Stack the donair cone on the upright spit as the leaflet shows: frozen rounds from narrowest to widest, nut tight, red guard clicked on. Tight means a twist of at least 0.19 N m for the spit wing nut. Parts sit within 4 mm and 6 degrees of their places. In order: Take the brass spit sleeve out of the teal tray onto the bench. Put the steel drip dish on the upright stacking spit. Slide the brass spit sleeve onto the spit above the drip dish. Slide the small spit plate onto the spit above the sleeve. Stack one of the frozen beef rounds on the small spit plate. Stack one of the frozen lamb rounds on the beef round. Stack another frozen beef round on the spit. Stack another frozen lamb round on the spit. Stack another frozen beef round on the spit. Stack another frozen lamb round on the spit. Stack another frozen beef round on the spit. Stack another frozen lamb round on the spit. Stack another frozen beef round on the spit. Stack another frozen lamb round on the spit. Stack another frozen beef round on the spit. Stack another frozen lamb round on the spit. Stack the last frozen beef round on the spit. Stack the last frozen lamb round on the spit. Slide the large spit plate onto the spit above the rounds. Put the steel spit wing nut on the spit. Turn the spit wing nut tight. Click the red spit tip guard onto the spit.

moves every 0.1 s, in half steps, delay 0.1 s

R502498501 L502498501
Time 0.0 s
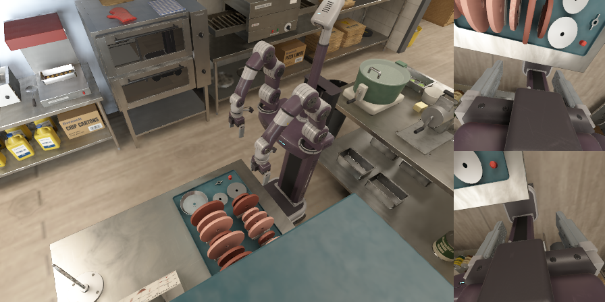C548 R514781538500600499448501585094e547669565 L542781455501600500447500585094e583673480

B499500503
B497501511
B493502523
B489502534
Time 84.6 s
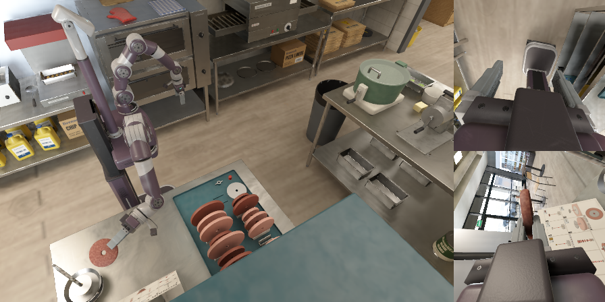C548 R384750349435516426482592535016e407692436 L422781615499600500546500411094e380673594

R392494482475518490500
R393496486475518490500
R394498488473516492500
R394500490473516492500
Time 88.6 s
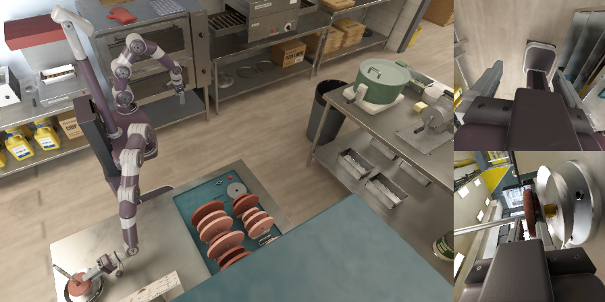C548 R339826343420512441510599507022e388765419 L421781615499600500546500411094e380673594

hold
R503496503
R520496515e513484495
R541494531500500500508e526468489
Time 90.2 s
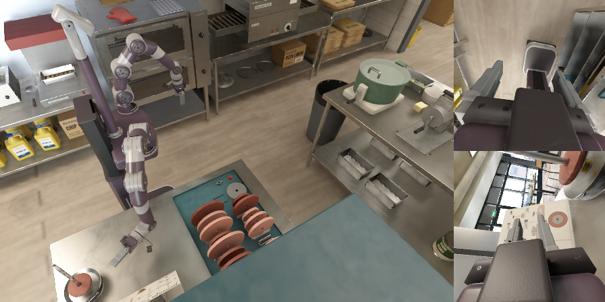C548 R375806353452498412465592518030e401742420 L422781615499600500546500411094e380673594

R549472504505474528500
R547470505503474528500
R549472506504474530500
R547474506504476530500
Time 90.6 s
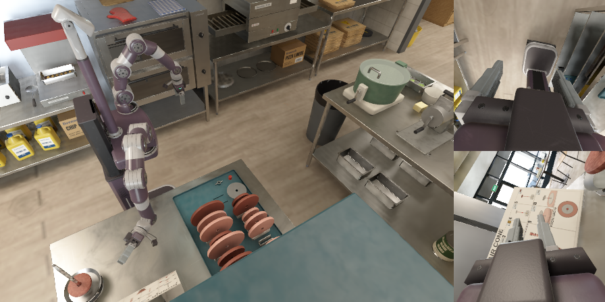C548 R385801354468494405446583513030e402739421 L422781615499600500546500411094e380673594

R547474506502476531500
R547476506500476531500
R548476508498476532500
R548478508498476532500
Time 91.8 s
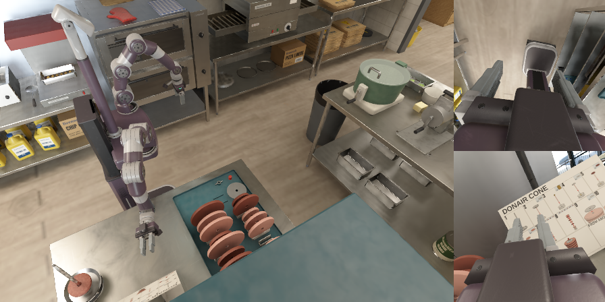C548 R416789359523487404407525474030e401729423 L422781615499600500546500411094e380673594

R545486515490480532500
R543488516488480532500
R543488516488480532500
R543486516488480532500
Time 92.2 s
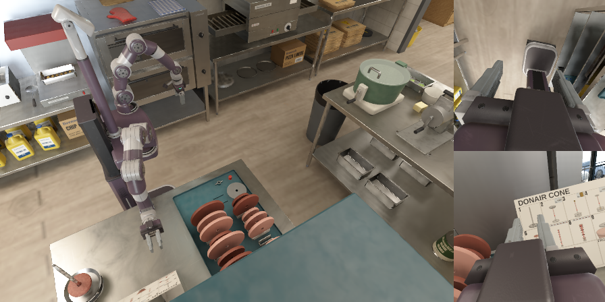C548 R427786363542488410409496459030e401726424 L422781615499600500546500411094e380673594

R541488516487480530500
R542490518487478530500
R542490518485478531500
R540490519485480529500
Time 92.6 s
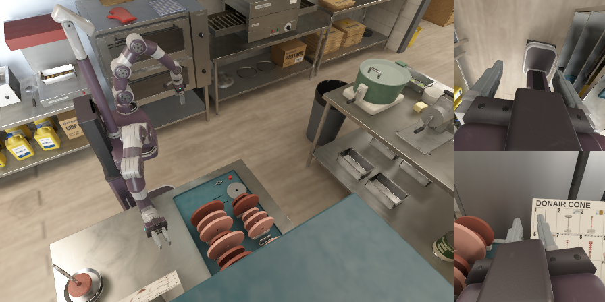C548 R435784366555490417418474448030e401723424 L422781615499600500546500411094e380673594

R540490519483480529500
R540492519483480529500
R538494519482480527500
R538494519482480527500
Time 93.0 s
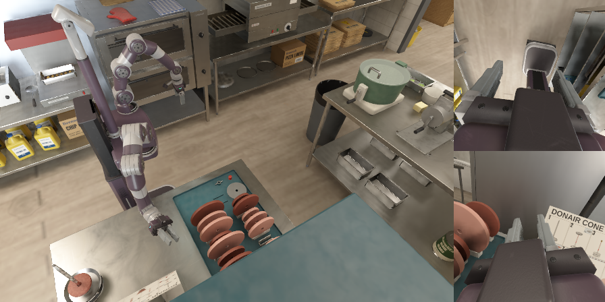C548 R444783369568494427434451443030e402720425 L422781615499600500546500411094e380673594

R538496519482480527500
R536496520482480525500
R537494522480478526500
R537494522480478526500
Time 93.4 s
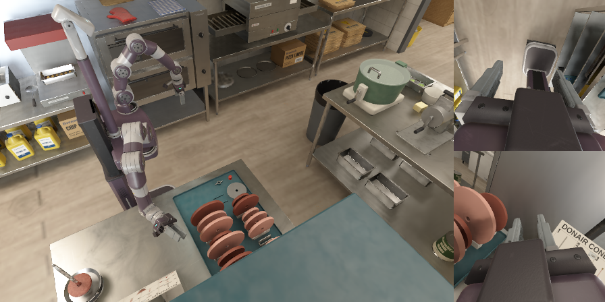C548 R454782374580500440458429443030e403716426 L422781615499600500546500411094e380673594

R534498520479478524500
R534498520479478524500
R534498520479480524500
R533498523479478522500
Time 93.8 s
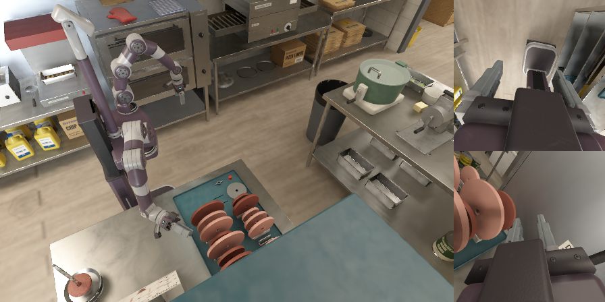C548 R461782377587507452479416450030e405714427 L422781615499600500546500411094e380673594

R533500523478478520500
R530500521476478521500
R530500521476476521500
R531500523478476520500
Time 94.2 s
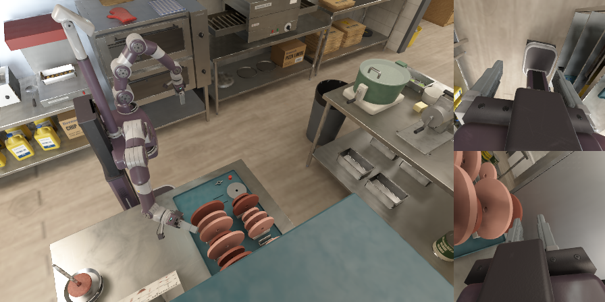C548 R469782382592514465500407464030e407712428 L422781615499600500546500411094e380673594

R531502523478476518500
R528502522476476519500
R528504522476476519500
R528502522475476517500
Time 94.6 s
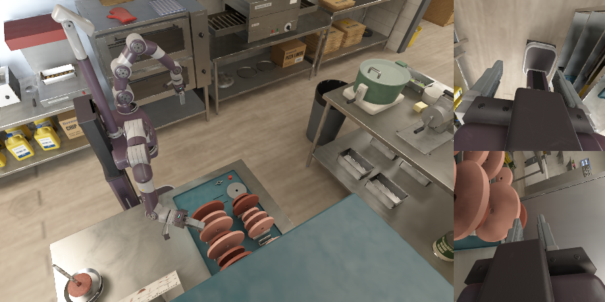C548 R476783387595524480521403485030e411710430 L422781615499600500546500411094e380673594

R526504522477476516500
R526504522477476516500
R526504522475474515500
R526504522474474513500
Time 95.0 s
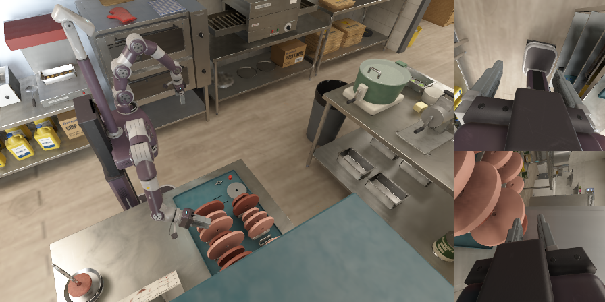C548 R482785391594532491532406505030e413709431 L422781615499600500546500411094e380673594

R524504523476474512500
R524506523476474512500
R524506521476474512500
R522506521476474512500
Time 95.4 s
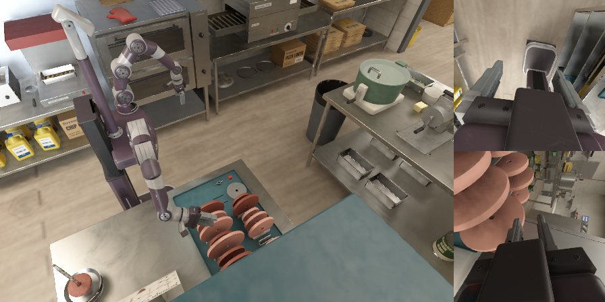C548 R489786396591541504538413533030e418709432 L422781615499600500546500411094e380673594

R522506523476474510500
R522506523476472510500
R522506521476472510500
R521508519476472510500
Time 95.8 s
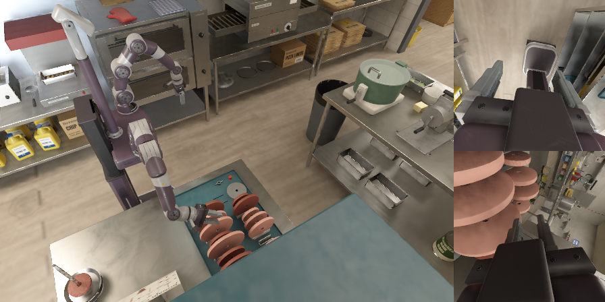C548 R495788401585551514536425556030e423709433 L422781615499600500546500411094e380673594

R520508520475472508500
R520508522475472508500
R520508522477472508500
R520508520477472506500
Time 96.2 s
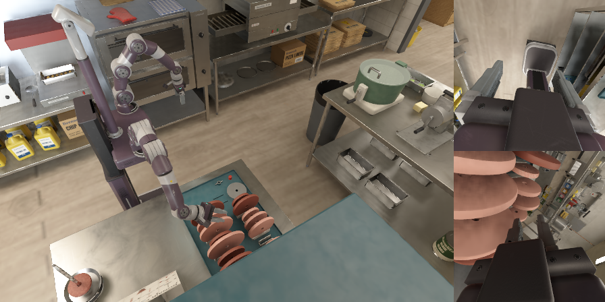C548 R499790405579558520527438573030e426710434 L422781615499600500546500411094e380673594

R520510520477472506500
R520510520477472506500
R520508520477470506500
R517506518479472505500
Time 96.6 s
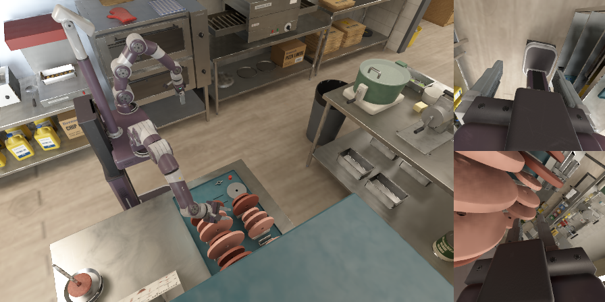C548 R504793409570566526512453587030e431711436 L422781615499600500546500411094e380673594

R509504512486484503500
hold
hold
hold
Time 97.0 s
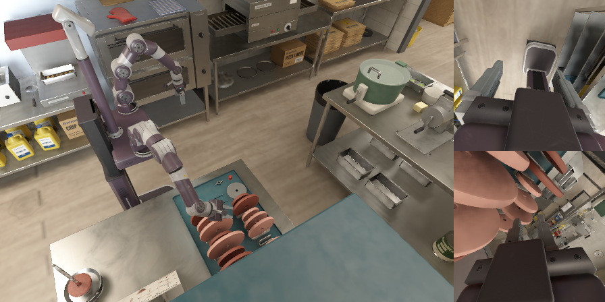C548 R506794411566570527504461592030e434712437 L422781615499600500546500411094e380673594

hold
hold
R496498501
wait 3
R504502509490486501500
R515508517480472503500
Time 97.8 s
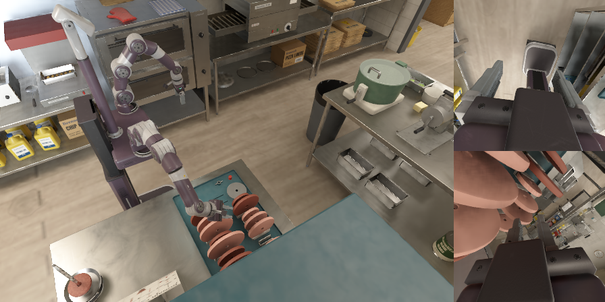C548 R506794411566570527503461592030e434712438 L422781615499600500546500411094e380673594

R520510520476470504500
R518512520478470504500
R517510518478470504500
R517510518478470504500
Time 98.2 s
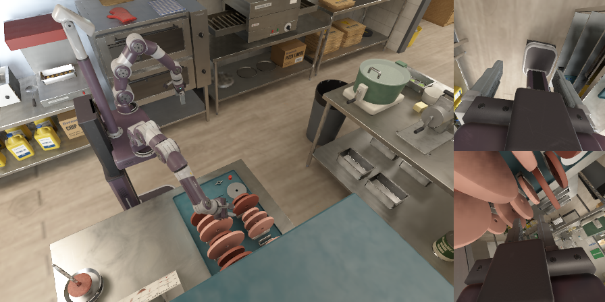C548 R510797415557577529482477596030e440714440 L422781615499600500546500411094e380673594

R517510516476470504500
R517510516476470504500
R517512518478470504500
R519516518480472503500
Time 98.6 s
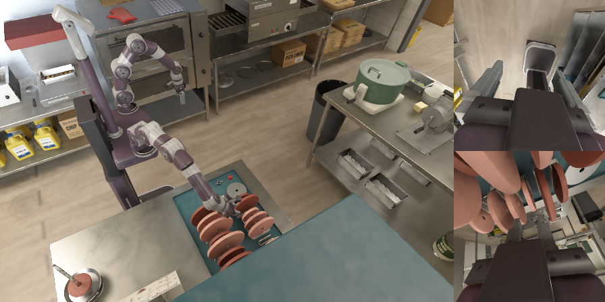C548 R514800418549583527463491593030e443716442 L422781615499600500546500411094e380673594

R521530519486482503500
R523540517494492501500
R513530511
hold
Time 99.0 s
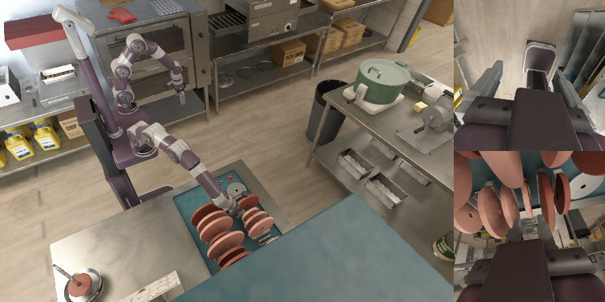C548 R520808422543587526450499586030e449724445 L422781615499600500546500411094e380673594

hold
hold
hold
R516522506498500500500
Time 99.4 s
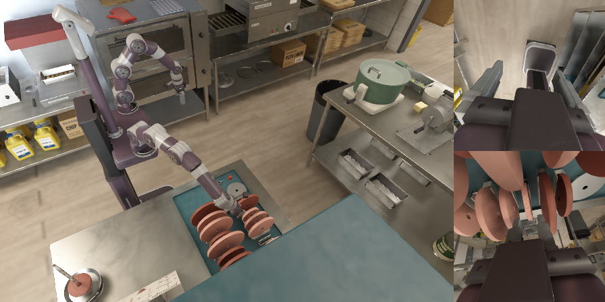C548 R520808422543587525450500587030e449723445 L422781615499600500546500411094e379673594

R535548514
R539562517
R534564518
R525556518
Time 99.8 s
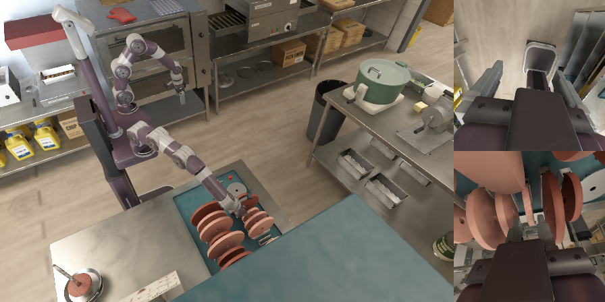C548 R526817425542587525450499587030e453734446 L422781615499600500546500411094e380673594

R519544516
R511524510
hold
hold
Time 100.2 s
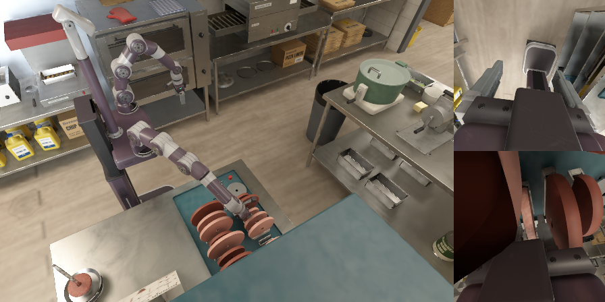C548 R531827428543587525450500587030e455747448 L422781615499600500546500411094e379673594

hold
hold
R496496501500500498470
hold
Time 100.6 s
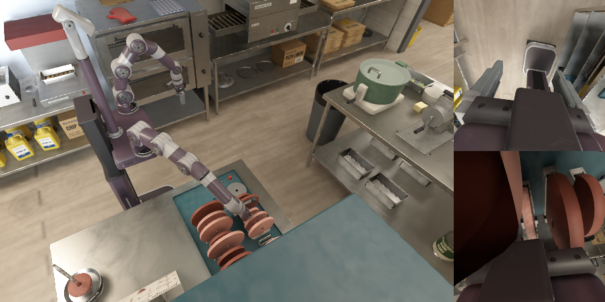C548 R531827428543587525450500587024e455746448 L422781615499600500546500411094e379673594

hold
hold
R498492500
R498462500
R498424500
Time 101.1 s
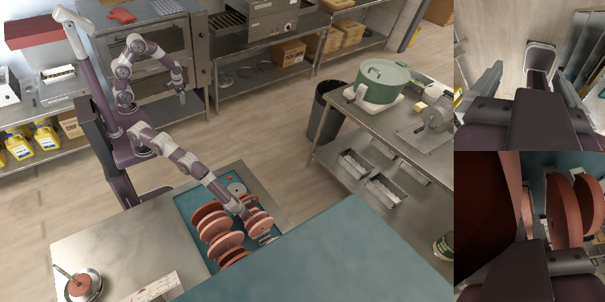C548 R531826428543587525450500587016e455745448 L422781615499600500546500411094e379673594

R498398500
R498386500
R498384500
R498386499
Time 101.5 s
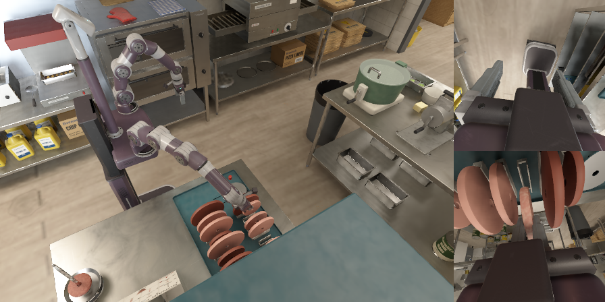C548 R531804428544587524450501587016e454729449 L422781615499600500546500411094e379673594

R491390488504506499500
R484400477509512494500
R476432463516518490500
R469464450521524486500
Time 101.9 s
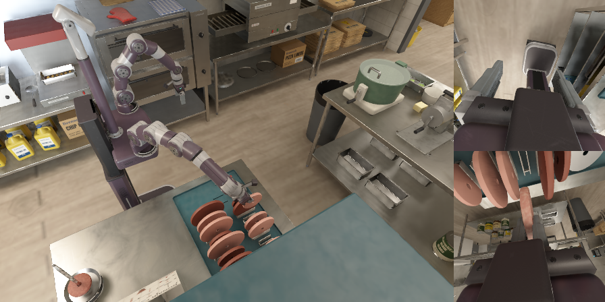C548 R528782423549583526458497590016e448713448 L422781615499600500546500411094e379673594

R465482445523528484500
R465484443521528484500
R463486445521528484500
R463484445518526483500
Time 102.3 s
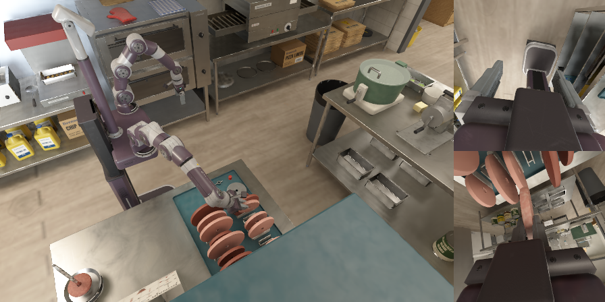C548 R521779410564572527476485596016e440712440 L422781615499600500546500411094e380673594

R461484446518526483500
R459484446518528483500
R457484447518528481500
R457482445518528481500
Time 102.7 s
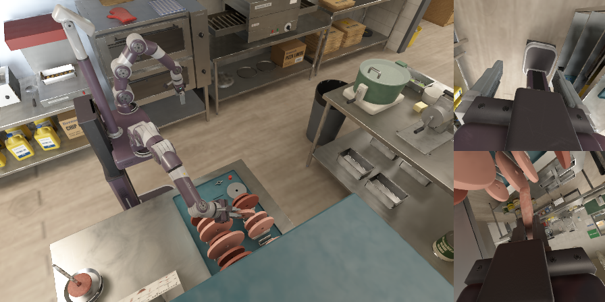C548 R514776399576560522492475596016e434712436 L422781615499600500546500411094e380673594

R455484447518528481500
R454484448515528480500
R452484448513528480500
R450484451513528480500
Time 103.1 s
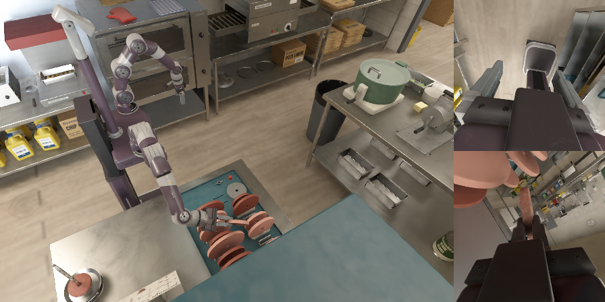C548 R503773385589544510509461592016e424712431 L422781615499600500546500411094e380673594

R450482451513528478500e466498482 Le500502500
R448484451513528478500
R444484452511528479500
R442482453511528477500
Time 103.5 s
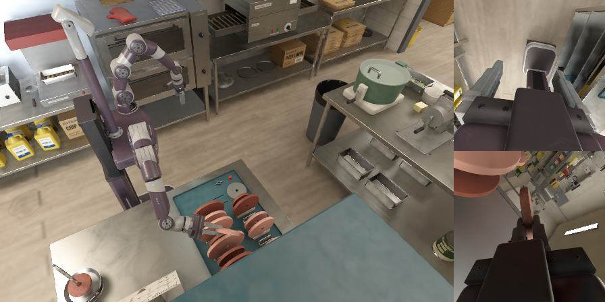C548 R493771375595531496520452585016e418711428 L422781615499600500546500411094e379673594

R442482453511528477500
R440484453509530477500
R437484456509530477500
R435484457509530477500
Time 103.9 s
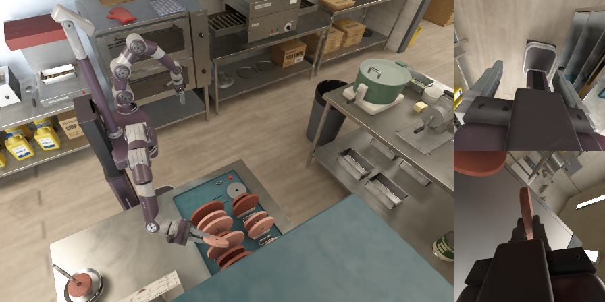C548 R480768364596515476528441576016e411712426 L422781615499600500546500411094e379673594

R434484459507530480500
R434484461507530478500
R430484462507530478500
R428484463507530478500
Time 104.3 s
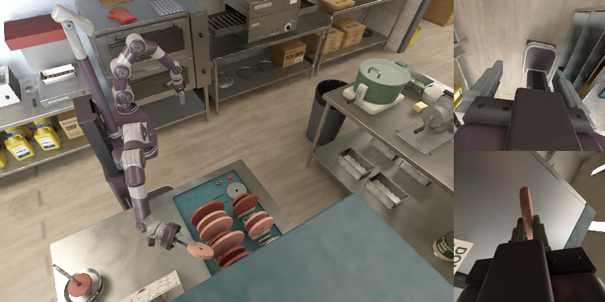C548 R463764354588500452534431563016e403713425 L422781615499600500546500411094e379673594

R427482465505530478500
R426484468505530478500
R424484470505530478500
R422484470505530478500
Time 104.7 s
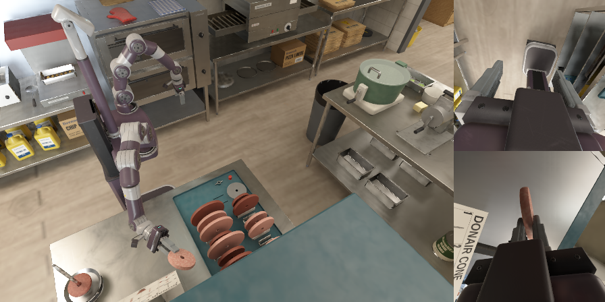C548 R447761346574489433536422552016e398713425 L422781615499600500546500411094e379673594

R421484473505530478500
R417486476505532478500
R418486478503532481500
R416484480503532481500
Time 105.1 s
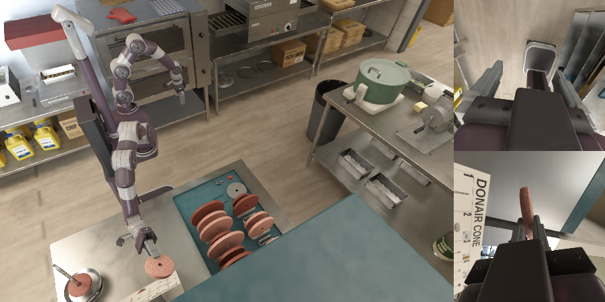C548 R431759341556483419534416542016e395713426 L422781615499600500546500411094e379673594

R415486485503532481500
R414486487503532481500
R414484487503534481500
R413486491503534481500
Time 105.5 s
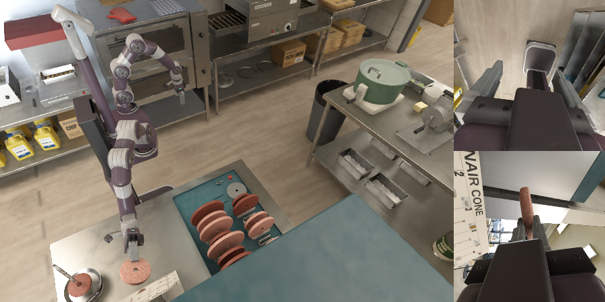C548 R409757336529479407530409530016e392712427 L422781615499600500546500411094e379673594

R414486495504532483500
R417486497504532483500
R425488499502530485500
R432490501503526487500
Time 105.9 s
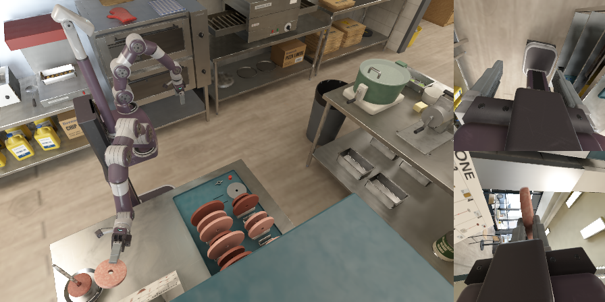C548 R393755335506479402524405521016e390710428 L422781615499600500546500411094e379673594

R429490504503528487500
R421488508504530484500
R416486509504532484500
R414488512505534486500
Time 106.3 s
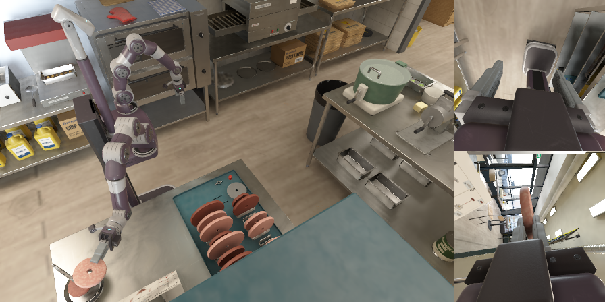C548 R373753337479484404517402513016e387706430 L422781615499600500546500411094e379673594

R415488516505536486500
R416488518505536486500
R416488520505536486500
R419490523505534486500
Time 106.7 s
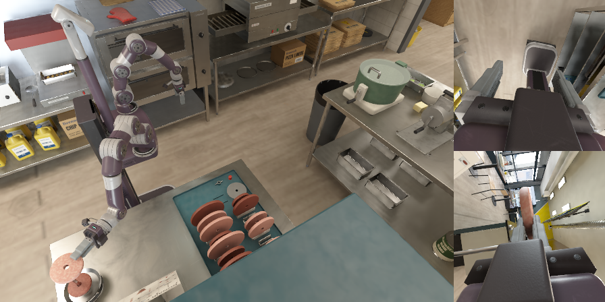C548 R354752340453492412509401505016e385702432 L422781615499600500546500411094e379673594

R420492525505534486500
R425496523505532488500
R452520514502522491500
R481540507501510496500
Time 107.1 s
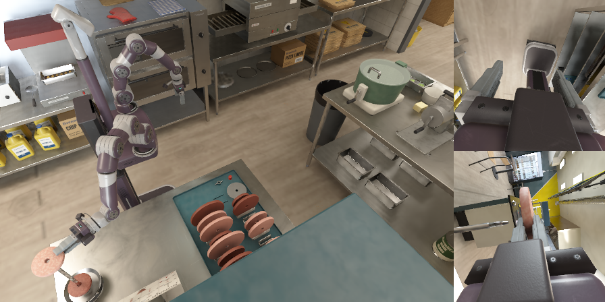C548 R339752344435500424501400500016e383700432 L422781615499600500546500411094e379673594

R497532503
hold
hold
hold
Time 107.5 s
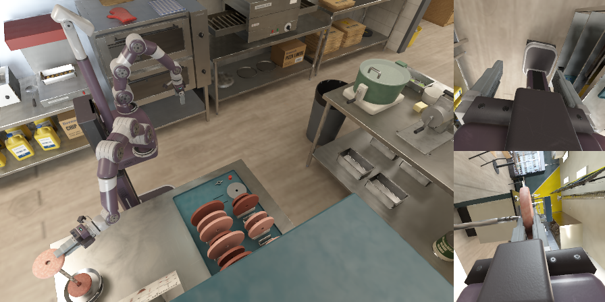C548 R338758344433501426500400499016e383704430 L422781614499600500546500411094e379673594

R500496502498500500500
hold
R500506502498500500500
R501522506496500501500
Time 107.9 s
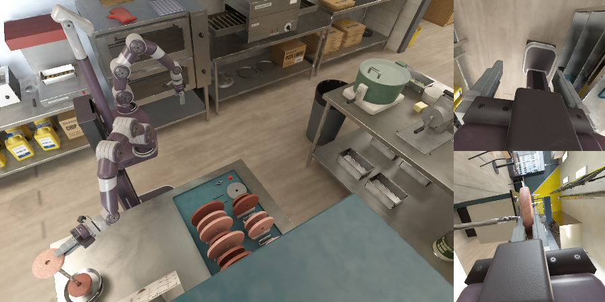C548 R338759344433500426500400500016e383705429 L422781615499600500546500411094e379673594

R502534508
R501540506
R499554504
R499574504
